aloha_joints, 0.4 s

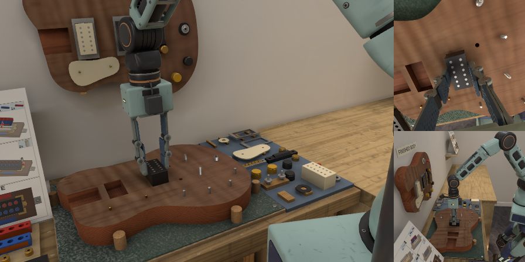R joints -40 35 -5 98 4 48 15, 442 308 94, 0 0 -100, 32 -95 0, 37. Torso joints 392. Base. Camera -209 281 412, 93 -11 -36, -13 -99 -5
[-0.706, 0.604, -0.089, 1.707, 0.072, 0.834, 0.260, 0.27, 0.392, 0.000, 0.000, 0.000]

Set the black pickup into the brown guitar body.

[-0.703, 0.630, -0.085, 1.717, 0.074, 0.797, 0.258, 0.23, 0.392, 0.000, 0.000, 0.000]
